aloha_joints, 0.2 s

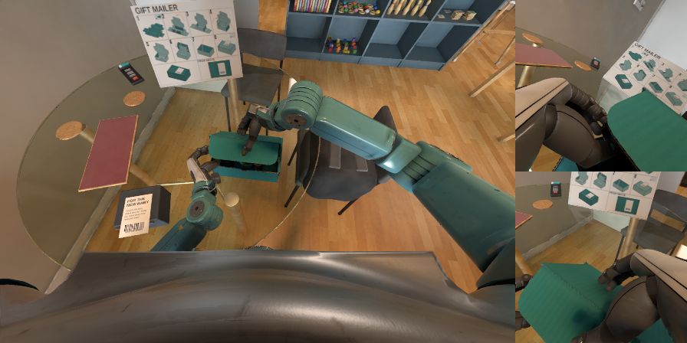R joints 61 23 -64 108 46 -70 78, 466 43 156, -25 51 -82, 97 15 -20, 80, tips 15 0 124, 21 94 126, 4 94 125. L joints -3 16 -37 117 -63 -58 150, 467 144 97, 86 -40 -31, -42 -91 0, 19, tips 16 -30 124, 22 -64 126, 4 -64 125. Torso joints 278. Base. Head 0 62. Camera 144 0 564, 47 0 -88, 0 -100 0
[-0.050, 0.286, -0.654, 2.039, -1.091, -1.016, 2.625, 0.20, 0.016, -0.030, 0.124, 0.022, -0.064, 0.126, 0.004, -0.064, 0.125, 1.066, 0.407, -1.125, 1.892, 0.801, -1.223, 1.360, 0.83, 0.015, 0.000, 0.124, 0.021, 0.094, 0.126, 0.004, 0.094, 0.125, 0.278, 0.000, 0.000, 0.000, -0.001, 1.080]

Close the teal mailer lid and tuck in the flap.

[-0.108, 0.300, -0.662, 2.091, -1.125, -1.026, 2.630, 0.24, 0.016, -0.027, 0.125, 0.021, -0.066, 0.126, 0.004, -0.066, 0.125, 1.065, 0.407, -1.126, 1.890, 0.802, -1.222, 1.357, 0.82, 0.014, 0.000, 0.124, 0.021, 0.094, 0.126, 0.004, 0.094, 0.125, 0.278, 0.000, 0.000, 0.000, -0.001, 1.079]
